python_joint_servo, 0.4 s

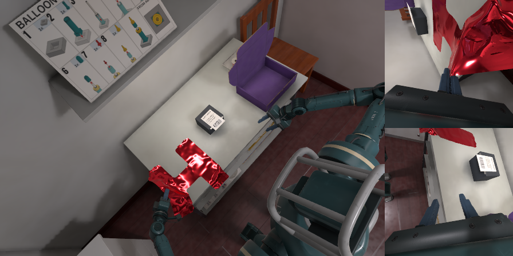R joints 61 87 -86 122 84 -29 -67, 410 -291 111, 46 45 -76, 85 0 52, 50. L joints 30 57 -44 82 119 -34 -2, 562 283 77, 59 -65 -47, 2 60 -80, 2. Torso joints 382. Base. Camera 140 194 1247, 43 -19 -88, -70 -68 -20
right.servo_j([1.059, 1.525, -1.510, 2.124, 1.470, -0.510, -1.173])
right.gripper.move(0.050)
left.servo_j([0.522, 0.991, -0.767, 1.438, 2.073, -0.593, -0.036])
left.gripper.move(0.002)
torso.move(0.382)
base.move(0.000, 0.000, 0.000)

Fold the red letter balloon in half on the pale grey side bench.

right.servo_j([1.059, 1.525, -1.510, 2.124, 1.470, -0.508, -1.173])
left.servo_j([0.965, 1.079, -1.228, 1.761, 1.221, -0.606, 0.825])
left.gripper.move(0.000)
